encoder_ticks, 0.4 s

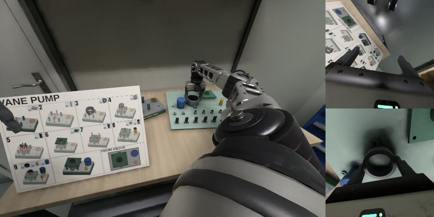R joints 45 79 -40 47 -100 88 9, 334 -696 43, 0 0 -100, -71 -71 0, 84. L joints 108 18 -76 90 -72 109 -103, 402 39 288, 0 0 -100, 0 100 0, 110. Torso joints 428. Base. Head -52 36. Camera 94 -69 437, 50 -64 -59, -79 -62 0
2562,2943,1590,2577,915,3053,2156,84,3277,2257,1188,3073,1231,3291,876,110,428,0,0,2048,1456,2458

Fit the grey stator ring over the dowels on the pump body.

2572,2941,1591,2576,908,3061,2156,74,3277,2257,1187,3073,1231,3291,876,110,428,0,0,2048,1457,2458
